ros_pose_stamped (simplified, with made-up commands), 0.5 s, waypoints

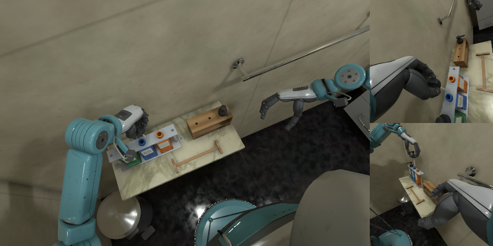R 344 -235 191, -34 55 -77, 85 52 0, 66, tips 15 6 124, 21 87 125, 4 88 125. L 501 166 240, 0 0 -100, -68 74 0, 26, tips 15 -26 124, 22 -67 125, 4 -68 125. Base. Camera 192 111 859, 39 -11 -92, -44 -90 -7
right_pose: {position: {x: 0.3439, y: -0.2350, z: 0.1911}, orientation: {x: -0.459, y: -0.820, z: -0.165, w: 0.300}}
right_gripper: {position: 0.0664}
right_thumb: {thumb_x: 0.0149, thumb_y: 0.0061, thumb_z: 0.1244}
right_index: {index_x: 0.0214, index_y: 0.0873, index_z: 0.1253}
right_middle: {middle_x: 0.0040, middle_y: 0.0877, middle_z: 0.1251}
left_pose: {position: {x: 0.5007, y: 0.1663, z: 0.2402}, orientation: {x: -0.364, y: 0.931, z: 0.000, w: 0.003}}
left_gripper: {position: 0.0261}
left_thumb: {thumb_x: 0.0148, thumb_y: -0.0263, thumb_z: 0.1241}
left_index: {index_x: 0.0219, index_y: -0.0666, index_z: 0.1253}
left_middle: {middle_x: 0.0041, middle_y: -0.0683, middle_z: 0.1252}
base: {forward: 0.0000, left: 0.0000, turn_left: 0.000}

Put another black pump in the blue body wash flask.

right_pose: {position: {x: 0.3439, y: -0.2351, z: 0.1910}, orientation: {x: -0.459, y: -0.820, z: -0.165, w: 0.300}}
right_gripper: {position: 0.0665}
right_thumb: {thumb_x: 0.0149, thumb_y: 0.0059, thumb_z: 0.1243}
right_index: {index_x: 0.0213, index_y: 0.0871, index_z: 0.1252}
right_middle: {middle_x: 0.0040, middle_y: 0.0879, middle_z: 0.1251}
left_pose: {position: {x: 0.5015, y: 0.1850, z: 0.2272}, orientation: {x: -0.364, y: 0.931, z: 0.002, w: 0.001}}
left_gripper: {position: 0.0116}
left_thumb: {thumb_x: 0.0161, thumb_y: -0.0411, thumb_z: 0.1202}
left_index: {index_x: 0.0210, index_y: -0.0561, index_z: 0.1223}
left_middle: {middle_x: 0.0045, middle_y: -0.0639, middle_z: 0.1238}
base: {forward: 0.0002, left: 0.0002, turn_left: 0.000}
